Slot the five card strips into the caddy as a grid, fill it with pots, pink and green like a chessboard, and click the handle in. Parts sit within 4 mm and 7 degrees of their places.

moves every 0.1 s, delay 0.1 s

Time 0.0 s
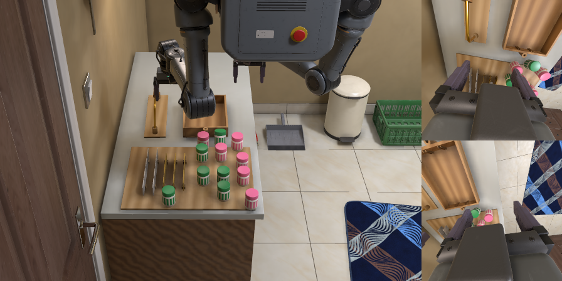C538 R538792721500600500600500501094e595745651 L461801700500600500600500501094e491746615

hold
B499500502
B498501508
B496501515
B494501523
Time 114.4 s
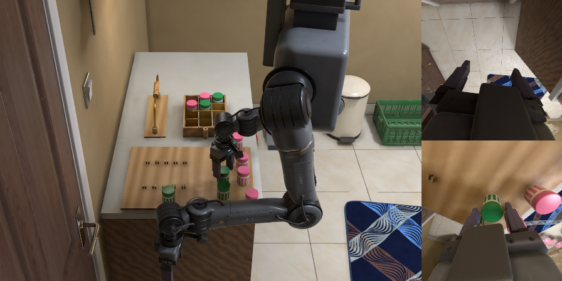C538 R513835631500600500569500573059e601764644 L474823509500600500520500598094e564768520

hold
hold
hold
hold
R501491500500500500496
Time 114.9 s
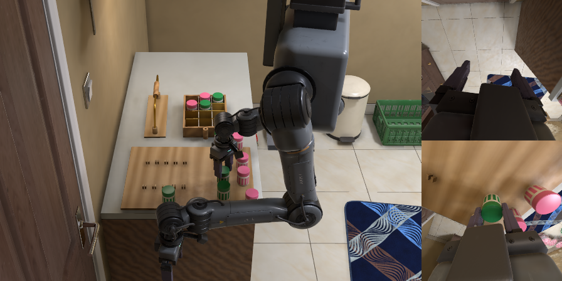C538 R513835631500600500569500573045e601764644 L474823509500600500520500598094e564768520

R500481502
R497472510
R492468520
R488473532e493503482
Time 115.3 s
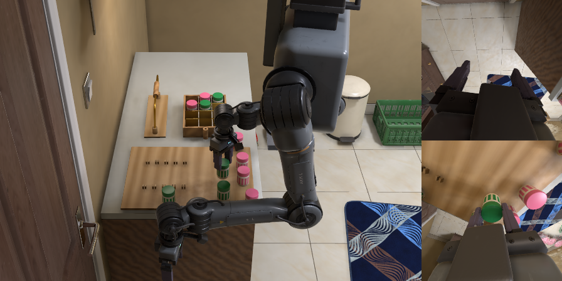C538 R512826634500600500569500573045e602764644 L474823509500600500520500598094e564768520

R485483543e485505479
R484490548e478507482
R483494549501500500500e473508489
R483495550
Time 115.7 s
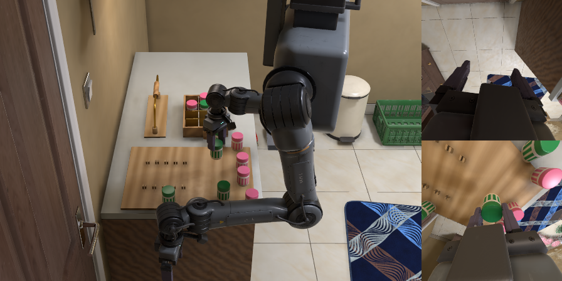C538 R505819653500600499569501573045e595766635 L474823509500600500520500598094e564768520

R483495550
R483495549
R483495549
R483495550
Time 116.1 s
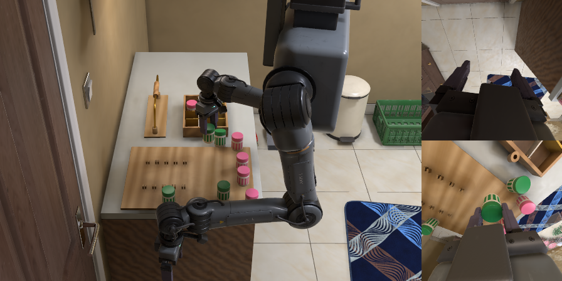C538 R498817675500600499569500573045e580769634 L474823509500600500520500598094e564768520

R483495550
R483495549
R483495549
R483495549
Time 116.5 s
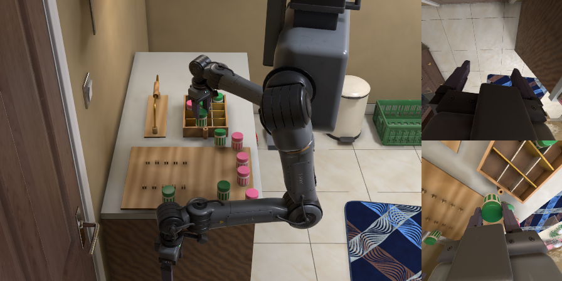C538 R490815697500600499569500573045e565770643 L474823509500600500520500598094e564768520

R483495549
R484498549
R485502546
R489507532
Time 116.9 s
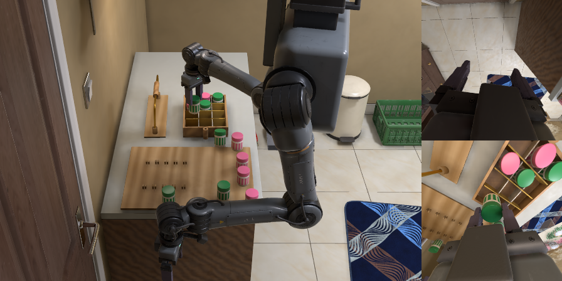C538 R483814719500600500569500573045e551766656 L474823509500600500520500598094e564768520

R494510517
R499508506
hold
hold
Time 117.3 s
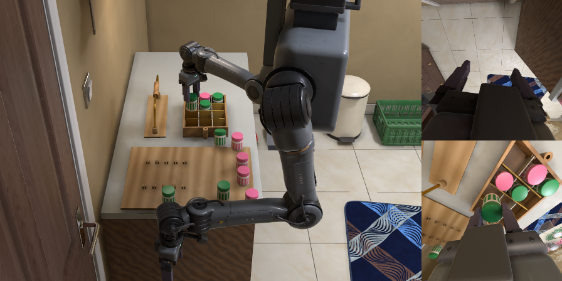C538 R481817726500600500569500573045e546763663 L474823509500600500520500598094e564768520

R499500500
hold
hold
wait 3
R500507500
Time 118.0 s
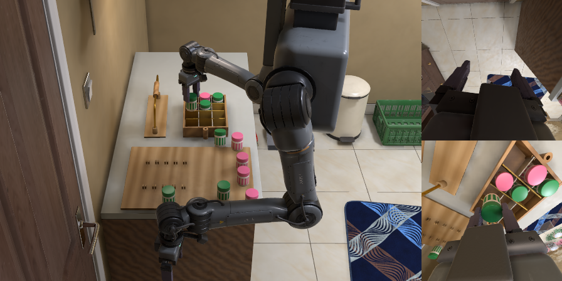C538 R480817726500600500569500573045e546763663 L474823509500600500520500598094e564768520

R500515501
R500523501
R500528501
R500529500
